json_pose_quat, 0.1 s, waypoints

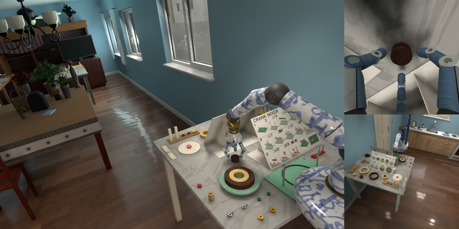R 608 110 53, 0 1 -100, 96 29 0, 66, tips 0 -40 147, 36 21 147, -36 20 147. Base. Camera -301 820 876, 85 -33 -41, -43 -89 -16
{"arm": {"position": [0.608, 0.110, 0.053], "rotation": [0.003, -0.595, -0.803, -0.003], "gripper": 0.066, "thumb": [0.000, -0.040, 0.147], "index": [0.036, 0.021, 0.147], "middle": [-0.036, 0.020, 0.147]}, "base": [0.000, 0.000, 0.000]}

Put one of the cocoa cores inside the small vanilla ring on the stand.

{"arm": {"position": [0.607, 0.110, 0.030], "gripper": 0.031, "thumb": [0.000, -0.027, 0.147], "index": [0.023, 0.014, 0.146], "middle": [-0.023, 0.013, 0.146]}}
